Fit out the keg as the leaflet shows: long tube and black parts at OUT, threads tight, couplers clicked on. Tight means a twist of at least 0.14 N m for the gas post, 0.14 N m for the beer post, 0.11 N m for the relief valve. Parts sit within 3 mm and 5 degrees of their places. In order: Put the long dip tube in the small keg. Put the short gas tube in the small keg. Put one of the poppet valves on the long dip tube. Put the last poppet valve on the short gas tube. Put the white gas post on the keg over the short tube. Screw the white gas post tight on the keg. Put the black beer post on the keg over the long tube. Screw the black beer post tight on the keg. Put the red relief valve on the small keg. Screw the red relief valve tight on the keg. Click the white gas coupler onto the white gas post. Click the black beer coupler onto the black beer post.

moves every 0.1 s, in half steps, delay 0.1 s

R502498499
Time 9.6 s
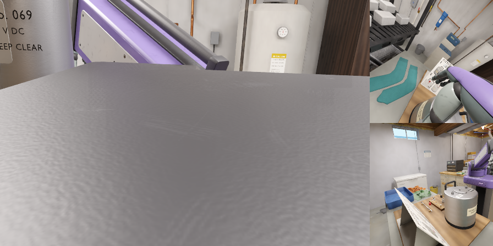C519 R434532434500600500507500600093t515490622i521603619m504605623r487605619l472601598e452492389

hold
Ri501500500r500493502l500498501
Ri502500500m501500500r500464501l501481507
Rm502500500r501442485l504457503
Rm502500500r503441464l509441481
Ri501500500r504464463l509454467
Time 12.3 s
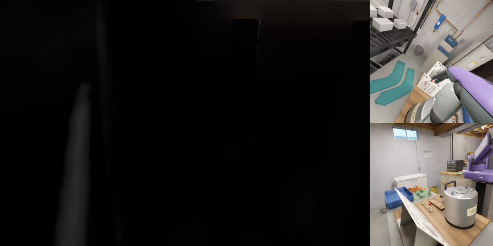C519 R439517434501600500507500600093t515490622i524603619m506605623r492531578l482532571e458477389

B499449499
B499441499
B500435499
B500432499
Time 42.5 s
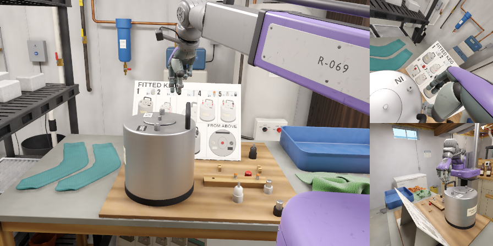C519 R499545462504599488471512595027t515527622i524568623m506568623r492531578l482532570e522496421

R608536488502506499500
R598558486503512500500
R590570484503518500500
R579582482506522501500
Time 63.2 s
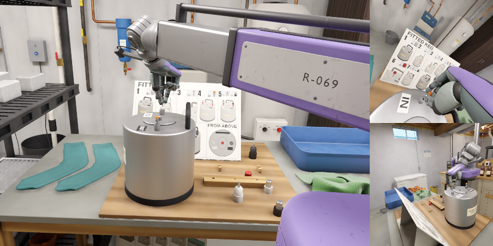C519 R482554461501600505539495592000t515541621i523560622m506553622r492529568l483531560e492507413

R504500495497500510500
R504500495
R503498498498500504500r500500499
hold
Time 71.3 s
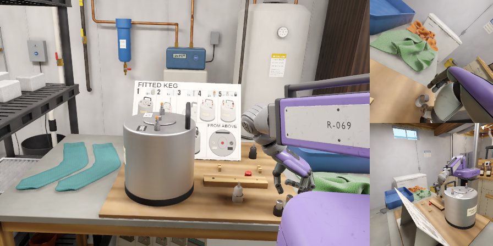C519 R574608421500600499597500477037t515522622i523574623m506573623r491531578l481532571e554551402

R502540499
R502534499
R502520499
hold
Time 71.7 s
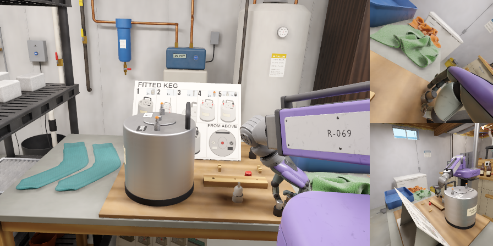C519 R574615421500600499597500477037t515522622i523574623m506573623r491531578l481532571e554556402

hold
hold
Rt500503500i500497500m500497500
R502498499500502500500t500504500i500496500m500495500
Rt500504500i500496500m500495500
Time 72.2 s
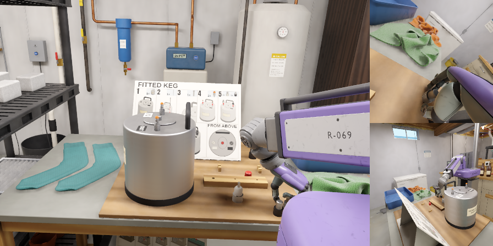C519 R574616421500600499597500477033t515523622i523572623m506571623r491531578l481532571e554556402

Rt500504500i500496500m500495500
Rt500503500i500496500m500495500
Rt500503500i500495500m500495500
Rt499504500i500495500m500495500
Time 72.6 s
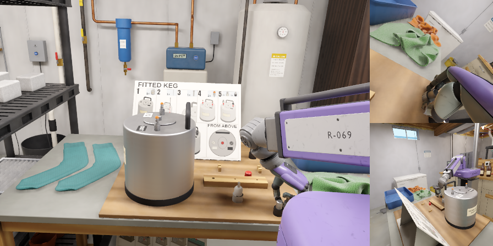C519 R574615421500600499597500476023t516528622i523567623m506564623r491531578l481532571e554556402

Ri500495500m500495500
Rt500499500i500495499m501500500
Rt500505499i500498500m500497499r500500499
Rt501513496i500496499m500494497r500499496l501500497
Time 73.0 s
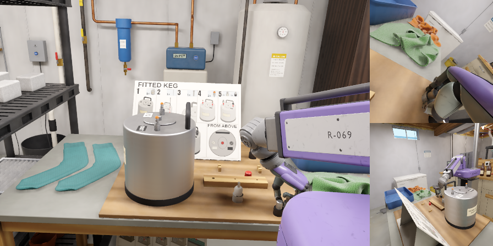C519 R574615421500600499597500476020t515527622i524562623m506562623r491531578l481532571e554556402

Rt502515495i499496499m499493497l502499496
Ri499495499r500499496
R498486501500496500500t501513496i499493499m500492497r500499496l502500496
R495464504500494500500r500499496l502500496
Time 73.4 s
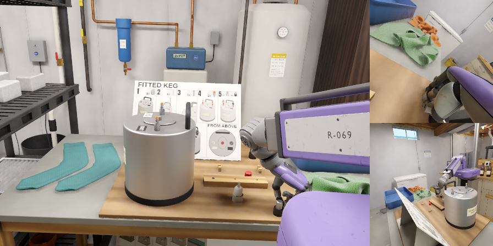C519 R574615421500600499597500476017t516530621i524563623m506562623r492530575l483531566e554556402

R484438509500488500500r500499496l501500496
R467418516501480502500r500499496l501499496
R453404524501474502500t500515495r500499496l500499496
R446400527502472499500t501517494i498492498m499491496r500499496
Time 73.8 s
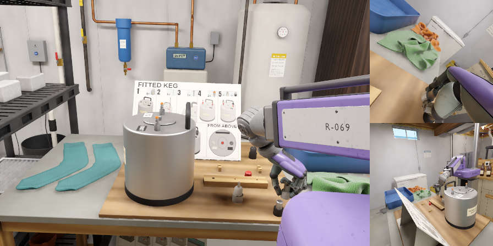C519 R570603424500600500599500487017t516530622i524562623m507561623r492529570l483530561e550544401

R442404530502470499500t501518494m499490496r500499496l500500498
R438406530500468500500r500500496l501501498
R436408531500464500500i499491498
R432410532501462502500r500500497
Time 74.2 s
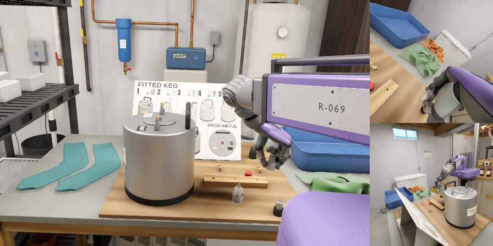C519 R558583430500600500600500507017t516530622i523562623m506561623r492528566l483531557e540529402

R430414533501460502500
R429418535501460502500
R427422536500460500500
R424426535500460500500
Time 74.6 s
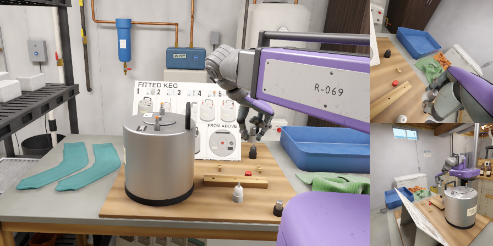C519 R543567436500600500594500533017t516530622i524562623m506561623r492528565l484531556e530516402

R423430536501458502500
R421432538501458502500
R417436538501460502500
R411440540501460502500
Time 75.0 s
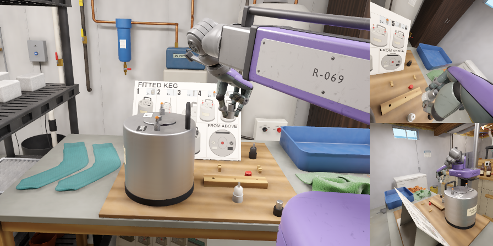C519 R528553444500600500581500558017t516530622i524561623m506561623r492528565l484531556e520505404

R406448541501460502500
R403454541501462502500
R397464542501464502500
R396476544501468502500
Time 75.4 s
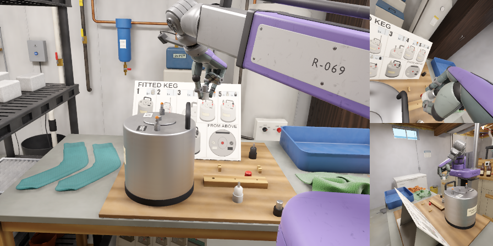C519 R509543452500600500564500577017t516530622i524561623m506561623r492528565l484531556e508497409

R396496544501470502500
R399518541501470502500
R416534534501474502500
R444544521501480502500
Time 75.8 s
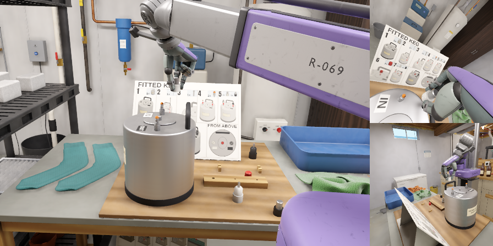C519 R488544460501600500546500589017t516530622i524561623m506561623r492528565l484531556e494498416

R473538510500488503500
R490520503
R500504500501498502500
Rt500513496i499495499m500494498r500501498
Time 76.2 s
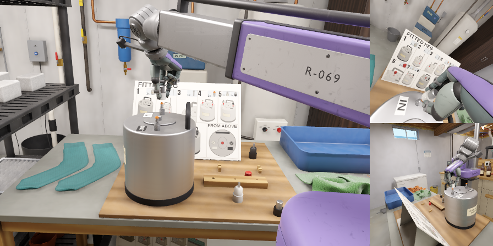C519 R482550463500600499540501592017t516530622i524561623m506561623r492528565l484531556e492502417

hold
R503500498
R505504496501500502500t501513496m500493497l500500501
R505506496503500500500
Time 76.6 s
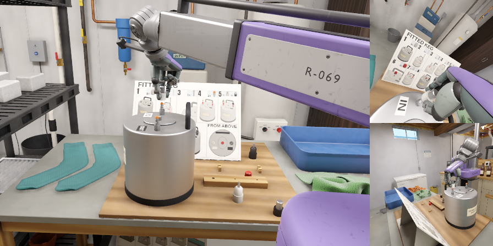C519 R482550462500600500539500592017t515530622i524562623m506562623r492529564l484531556e492503416

R505506496
R502504496
R502512496
R502520499
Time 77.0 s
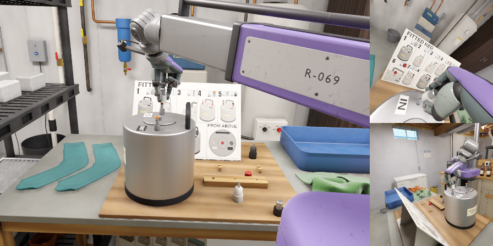C519 R483552462500600501539499592017t515530622i524562623m506561623r492529564l483531556e492505415

R502526499
R502528499
R502528499498500501500
R502524499
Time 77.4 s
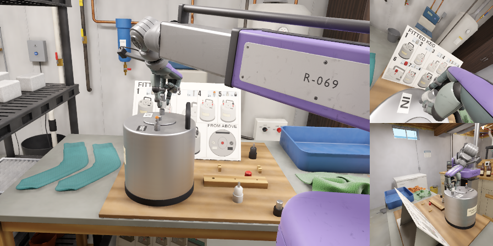C519 R483558462500600501539499592017t515530622i524562623m506561623r492529564l483531556e492510416

R502514499498504501500
R502506499500512500500
R502502499500544500500t502515495
R500502497500576500500t503516494i498493498m500492496
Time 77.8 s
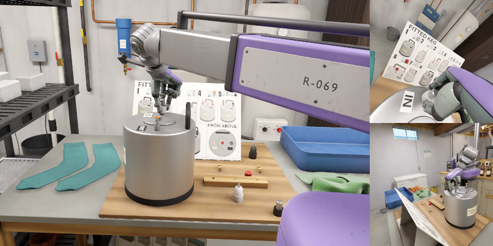C519 R483560462499600501544500590017t515530622i524562623m506561623r492529564l483531556e490511417

R502502499500596500500t503518493i498492498m500491496
R502502499499602498500t503519493i498491498
R500500500497602500500t502518494m499490496
R500500500497596500500
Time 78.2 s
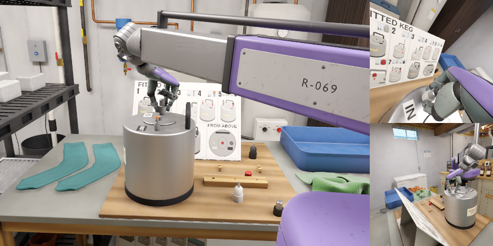C519 R483560462500600501589500546017t516530622i523562623m507562623r492529564l483531556e476511429

R500500500499564498500
R502500499499528498500
R502500499
hold
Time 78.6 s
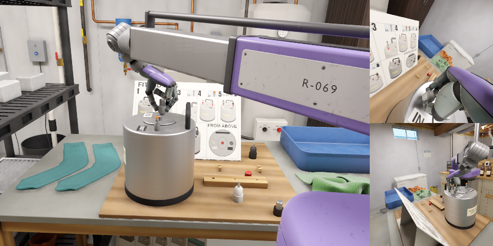C519 R483560462500600501599500511017t515530622i523562623m506561623r492529564l483531556e473511436

hold
Rt502509497i500496499m500495498r500500499
R502500499500498500500t501500500i500501500m500499500r500500501l500500501
R502500499500490500500t500499500m500501500r499500500l499500500
R500500500500476500500r500500499l500500499
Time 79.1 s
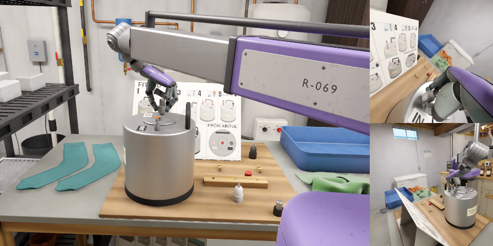C519 R483560462500600500599500513020t515528622i523563623m506562623r492529565l483531557e473511436

R502498499500440500500t500499500i500501500m500501500r500500499l501500500
R502498499501406502500i500501500m500501500l501500500
R502496496501384502500t500496500i500504500m500504500
R502496496501380502500t500496499m500504499
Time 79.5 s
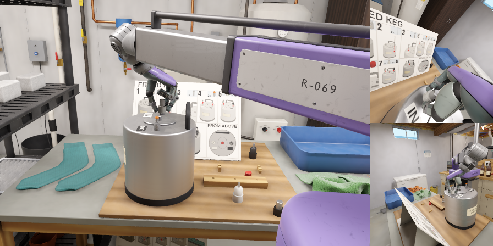C519 R482560462500600500578501562024t515526622i523565623m506565623r492529564l483531556e481511424

R503496498501378502500t500498500i500503500r500500502l500500502
R503498498501380502500t500501500i500503500m500502500r500500503l500499505
R503498498501378502500r499501509l500501507
R503496498502378503500l500501510
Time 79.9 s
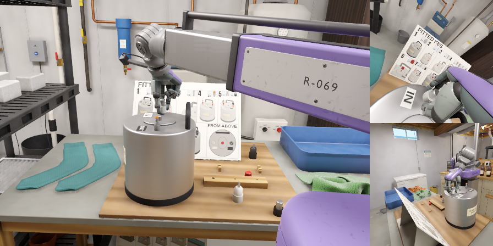C519 R482560462501600499507501600029t515525622i523569623m506569623r492529569l483530561e500511415

R504496499502378503500r499501504
R504496499502380503500r500501503l499501504
R504496502500378503500r500501503l500501502
R503496500500378503500r500501503l500501502
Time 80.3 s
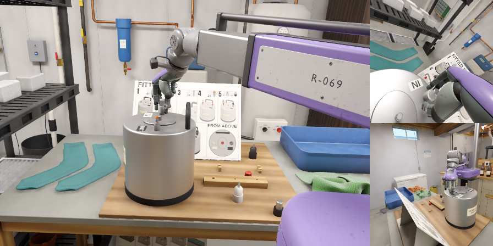C519 R483560462501600500432501573029t515526622i523569623m506569623r492530576l482532567e517511423

R501496502498378504500m501500500l500501502
R503498500498378504500l500501502
R503498500498378504500l500500502
R503496500497390502500
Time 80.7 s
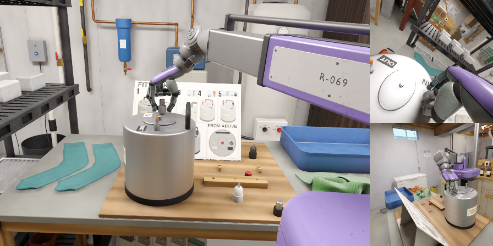C519 R483560462501600501400501499029t515526622i523569623m507569623r492531578l482533570e521511443

R502496499497430502500
R502496499498470501500
hold
hold
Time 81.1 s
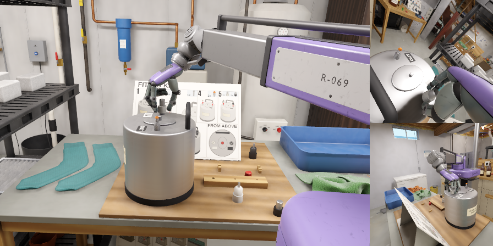C519 R483560462500600500405500469029t515526622i523569623m507569623r492531578l482532570e519511451

hold
Rt500503500i500496500m500497500
Rt500504500i500494500m500495500
R503498498500502500500t500504500i500494500m500495500
Rt500504500i500494499m500495500
